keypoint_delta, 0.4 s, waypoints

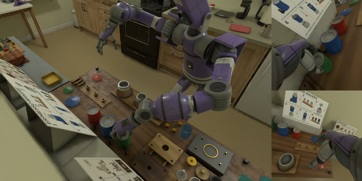R -170 527 904, 10 99 -12, -85 2 -53, 87, tips 15 -4 124, 24 98 125, 6 98 125, -10 40 66. L -64 734 436, 0 100 0, 99 0 14, 58, tips 15 -10 124, 24 -83 125, 6 -83 125, -10 -41 57. Base. Camera 832, 0 70 72, 100 0 0

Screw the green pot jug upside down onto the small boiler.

R495517478563453416541481442t500499500i500500500m500501500r500501499 L523434498454499546487489539t504454487i498526496m499523493r500499498 B500500500
